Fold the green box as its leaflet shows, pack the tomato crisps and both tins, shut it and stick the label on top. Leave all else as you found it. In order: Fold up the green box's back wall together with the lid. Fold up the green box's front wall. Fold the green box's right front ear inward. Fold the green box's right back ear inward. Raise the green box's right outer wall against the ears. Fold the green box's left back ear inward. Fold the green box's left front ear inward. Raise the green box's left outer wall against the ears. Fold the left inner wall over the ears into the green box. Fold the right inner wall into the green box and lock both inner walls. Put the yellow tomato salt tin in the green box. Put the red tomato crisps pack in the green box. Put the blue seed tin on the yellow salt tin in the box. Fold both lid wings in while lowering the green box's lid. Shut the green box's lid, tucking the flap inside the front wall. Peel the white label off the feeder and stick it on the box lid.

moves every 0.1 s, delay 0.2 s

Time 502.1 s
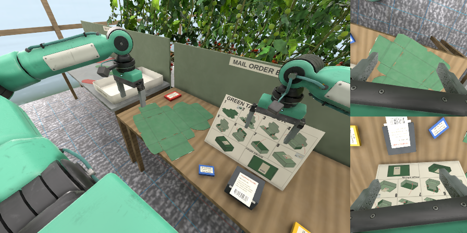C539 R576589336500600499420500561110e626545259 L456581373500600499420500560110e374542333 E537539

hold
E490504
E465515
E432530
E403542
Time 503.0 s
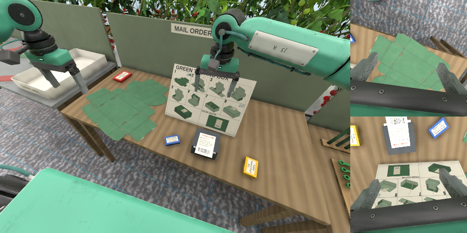C551 R519585362500600500402500517110e599541317 L395577340500600499401500517110e341539267 E510551

hold
hold
hold
hold
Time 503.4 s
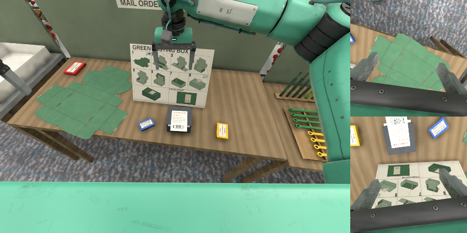C555 R497584365500600500400500501110e584540333 L379576323500600499400500500110e338537241 E500555

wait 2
B500501500
B500504499
B501510497
B502516494
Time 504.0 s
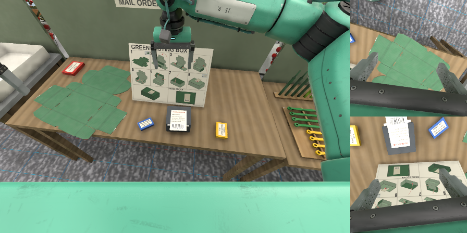C555 R497584365500600500400500501110e583540334 L379576323500600499400500500110e338537241 E500555

B502522493
B502528491
B503533489
B504538488
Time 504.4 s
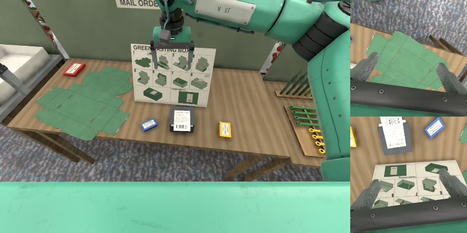C555 R496584365500600500400500501110e584540334 L379576323500600499400500500110e339538240 E500555

B504543487
B504548485
B505552483
B506555482
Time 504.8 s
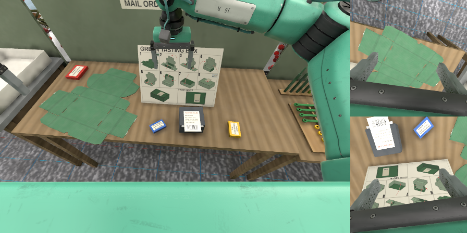C555 R496584365500600500400500501110e583540334 L379576323500600499400500500110e337538241 E500555

B506559481
B506563479
B506566478
B507568478
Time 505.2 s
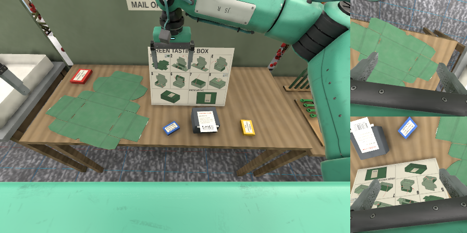C555 R496584365500600500400500501110e583540334 L379576323500600499400500500110e338537241 E500555

B507569478
B507570478
B507571477
B507572477
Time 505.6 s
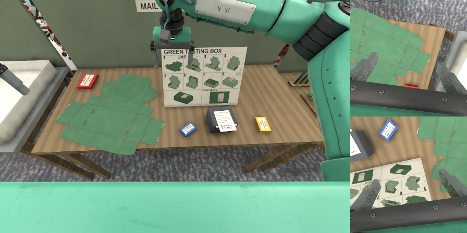C555 R497584365500600500400500501110e584540334 L379576323500600499400500500110e338537241 E500555

B507571477
B507571477
B507569477
B507568478
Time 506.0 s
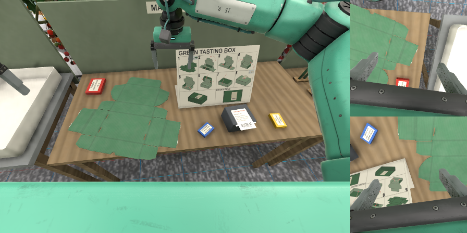C555 R497584365500600500400500501110e587540334 L379576323500600499400500500110e342537239 E500555

B507566479
B506564479
B506560480
B506557482
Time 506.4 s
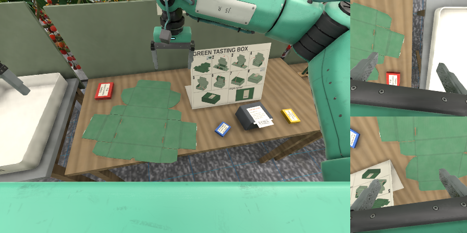C555 R497584365500600500400500501110e584540333 L379576323500600499400500500110e338537241 E500555

B505553483
B504549484
B504544486
B504539488
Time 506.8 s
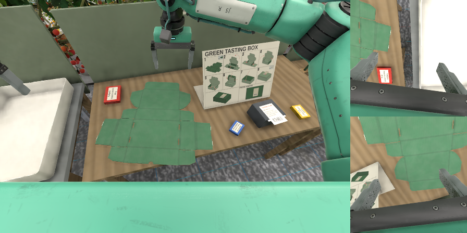C555 R497584365500600500400500501110e586540334 L379576323500600499400500500110e341537240 E500555

B503534489
B502528490
B502523492
B502517495
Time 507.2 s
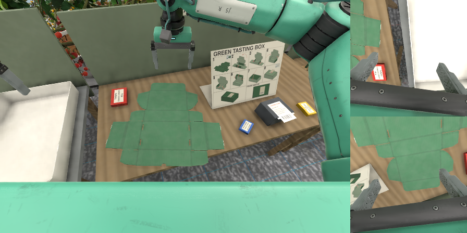C555 R497584365500600500400500501110e585540333 L379576323500600499400500500110e339537241 E500555

B501511497
B500505498
hold
hold
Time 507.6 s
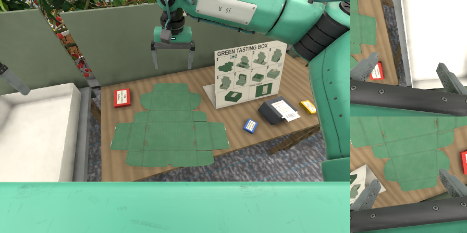C555 R497584365500600500400500501110e585540333 L379576323500600499400500500110e339537241 E500555

hold
hold
hold
hold
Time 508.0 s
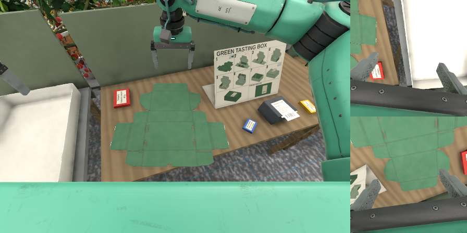C555 R497584365500600500400500501110e584540334 L379576323500600499400500500110e338537241 E500555

R500500497499502502500
R497502494497504503500
R493505490496505505500e499504501
R489507487494508507500e502503500
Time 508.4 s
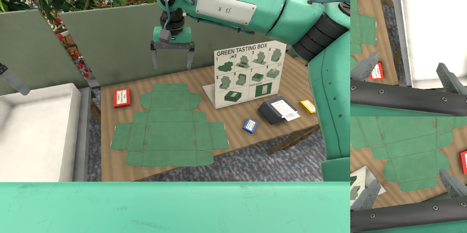C555 R495585363497600497400497504110e584541334 L379576323500600499400500500110e338537241 E500555

R486507484491511508500e503506500
R483507481489513510500e501508501
R480507478487515511500e502510501
R478505475484518511500e502510501
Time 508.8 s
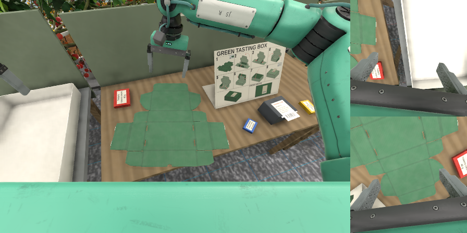C555 R489588358485598487403488519110e585543334 L379576323500600499400500500110e338537241 E500555

R476503473480521511500e505511500
R475500473477524512500e506514500
R474496473473527511500e505513500
R473493473468529509500e504513500
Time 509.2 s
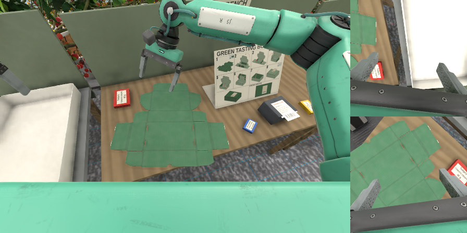C555 R479590347462587469417483552110e587547334 L379576323500600499400500500110e338537241 E500555

R472489476464530508500e507516499
R472484480461532507500e507519499
R474482486456533504500e507519499 Le500497500
R477481493452533502500e508519498
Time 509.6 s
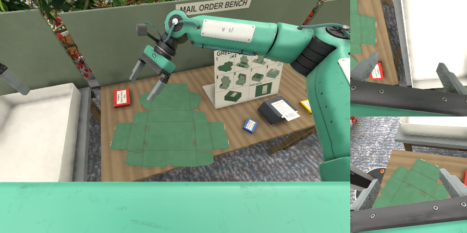C555 R465585336432556453455519587110e590553333 L379576323500600499400500500110e338537241 E500555

R479482501448533501500e509519497
R482483510444533499500e508519497
R486488519440532498500e507518497
R490495528436532497500
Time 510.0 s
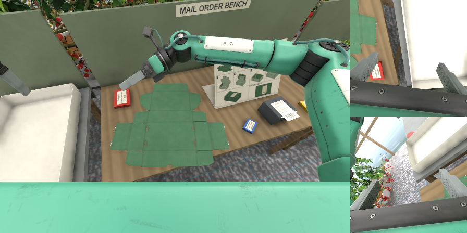C555 R455578339409520463495582556110e594560332 L379576323500600499400500500110e338537241 E500555

R494501539434533497500
R500511546433534497500
R505520551434535498500
R511529551438535497500
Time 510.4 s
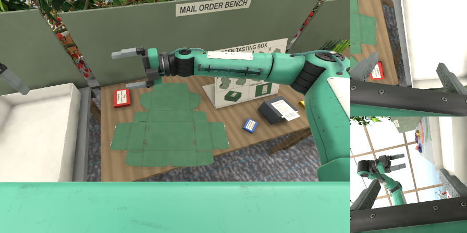C555 R453580357400505502504592460110e597567330 L379576323500600499400500500110e338537241 E500555

R517535548443535496500
R523539542448535495500e499502500
R527542533453534493500e499503500
R531544523456531492500
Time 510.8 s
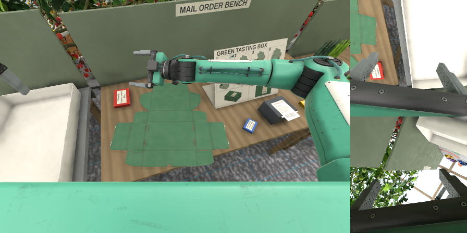C555 R461597377413529539470533410110e598569330 L379576323500600499400500500110e338537241 E500555

R533543511458530491500
R535542499460529489500
R535538488462527487500
R535534480464524487500
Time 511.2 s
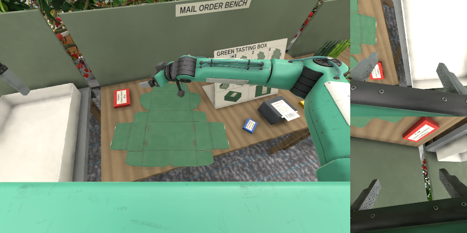C555 R475616380439567543433486427110e597568330 L379576323500600499400500500110e338537241 E500555

R534528473467522486500
R533522468469520486500
R530515465471518485500
R528510464474515485500e494502502
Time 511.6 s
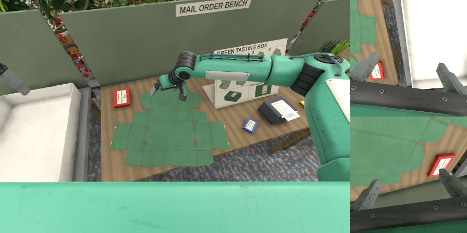C555 R488627370462590522413474459110e597566331 L379576323500600499400500500110e338537241 E500555

R525504464477512486500e497502501
R523500466479510487500
R521497470481509488500
R518495474484507489500
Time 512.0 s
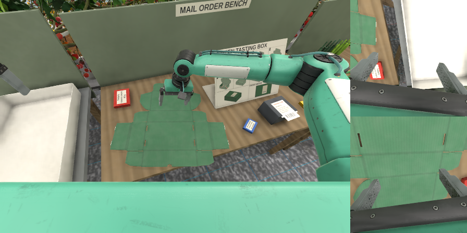C555 R499629355484598493402483486110e596566331 L379576323500600499400500500110e338537241 E500555

R516494478487505491500
R513493481490504492500
R510494485492503494500
R507495490494502496500
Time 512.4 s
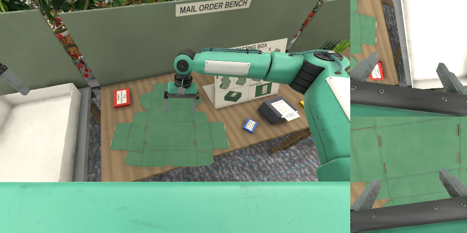C555 R505627345496596473400496498110e595565331 L379576323500600499400500500110e338537241 E500555

R505497494496501497500
R503498497
hold
R501499499
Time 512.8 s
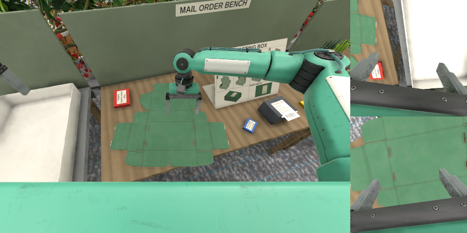C555 R507626342500594467400500500110e595564331 L379576323500600499400500500110e338537241 E500555

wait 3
R501499499
R502498498
hold
R501499499
hold
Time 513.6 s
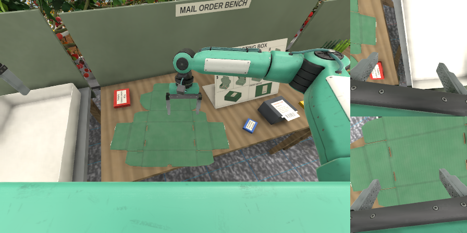C555 R507626342500595467400500500110e595564331 L379576323500600499400500500110e338537241 E500555

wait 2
L501501498500499500500
L501506497500498499500
L502512496499496498500
L503518496499495497500e498513500
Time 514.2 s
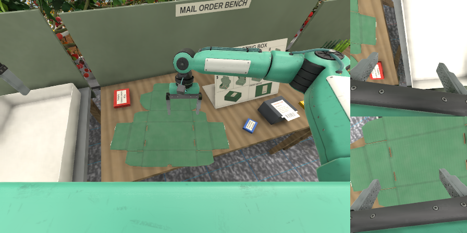C555 R507626342500595467400500500110e595564331 L379577323500600499400500499110e337539241 E500555

L506523496499493496500e497520499
L510528496498492495500
L514533497497492495500e497532505
L520537497497492494500e499537509
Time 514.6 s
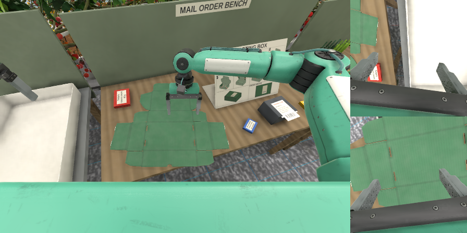C555 R507626342500595467400500500110e595564331 L381586322506600497401506490110e336549241 E500555

L528539498497493494500e501542513
L537539499496494494500e504545520
L546537501496495494500e508549528
L555536502496496494500e512549534
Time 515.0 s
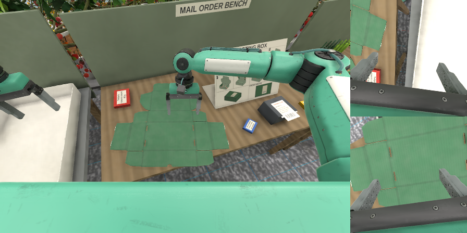C555 R507626342500595467400500500110e595564331 L393605321516598493404514478110e337566247 E500555

L561531502496498495500e516545540
L567526501497500496500e521540546
L571521498498502498500e525534550
L572516494499503499500e528526552
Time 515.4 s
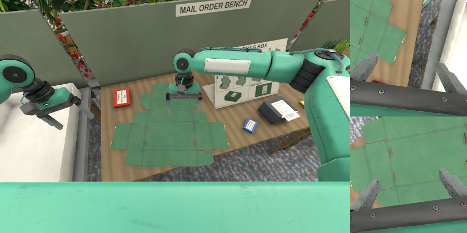C555 R507626342500595467400500500110e595564331 L415617322523597488406519473110e343585263 E500555

L571512491500504501500e531518555
L567509488501506502500e534512555
L562506484502506503500e536506553
L555504481503506504500e538498551
